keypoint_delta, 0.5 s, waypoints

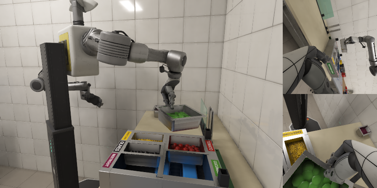R 141 245 844, 15 92 -38, -35 40 85, 0, tips 16 37 134, 25 53 135, 5 53 135, -12 47 60. L -333 275 1165, 3 -24 -97, -90 -43 8, 104, tips 9 10 133, 25 -112 135, 6 -113 135, -11 -113 131. Base. Camera 490, 0 21 98, 100 1 0

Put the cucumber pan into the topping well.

R551487355449498488466499491t503533486i495485493m500485491r500499500 L500500500t500500500i500500500m500500500 B500500500
